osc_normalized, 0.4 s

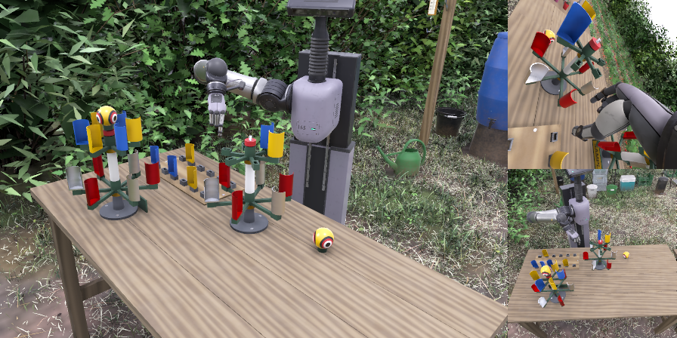R 435 -195 250, 0 0 -100, 89 45 0, 35, tips 12 6 104, 12 72 105, 6 36 62, -8 34 55. Base. Camera 1550 430 686, -83 -38 -41, -42 91 2

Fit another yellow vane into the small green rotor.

[0.013, -0.419, -0.426, 0.006, 0.005, 0.615, 0.11, 0.000, 0.000, 0.000, 0.000, 0.000, 0.000, 0.000, 0.000, 0.000, 0.000, 0.000, 0.000, 0.000, 0.000, 0.000]
